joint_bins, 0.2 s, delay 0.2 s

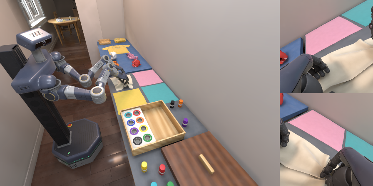R joints 22 88 -82 84 55 -74 71, 597 -24 50, 4 17 -99, 100 -5 3, 0, tips 8 46 118, 20 43 123, 4 66 124, -12 53 121, -28 89 109. L joints -45 75 73 88 -40 -81 -35, 607 125 26, 4 -21 -98, -100 4 -5, 44, tips 13 -17 124, 22 -76 126, 3 -76 126, -12 -75 122, -27 -77 109. Torso joints 400. Base. Camera 373 -1054 750, 28 73 -63, 93 -36 -1

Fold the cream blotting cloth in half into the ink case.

128 128 128 128 128 128 128 0 128 128 128 128 128 128 128 128 128 128 128 128 128 128 128 128 126 129 128 130 129 128 113 129 127 129 128 128 128 128 128 128 128 128 128 128 128 128 128 128 128 128
